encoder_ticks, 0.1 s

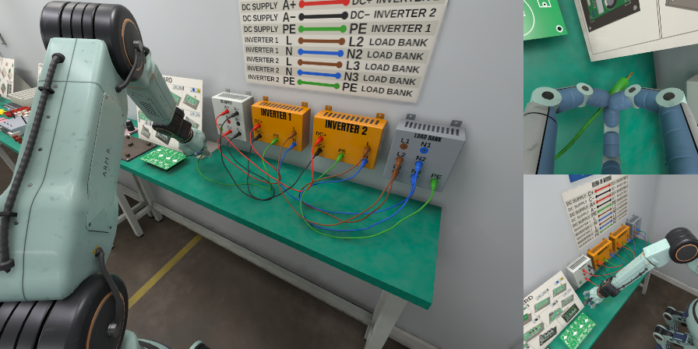R joints -37 35 94 -76 15 144, 546 383 55, 58 23 -78, 68 -67 31, 0, tips 0 -10 133, 5 2 130, -8 5 133. Torso joints 189. Camera -2 -275 519, 66 47 -58, 55 -84 -6
1623,2442,3122,1186,2222,3681,0,0,-10,133,5,2,130,-8,5,133,189

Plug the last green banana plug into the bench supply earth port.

1613,2387,3144,1187,2235,3684,0,0,0,125,-4,-3,123,5,-3,122,189
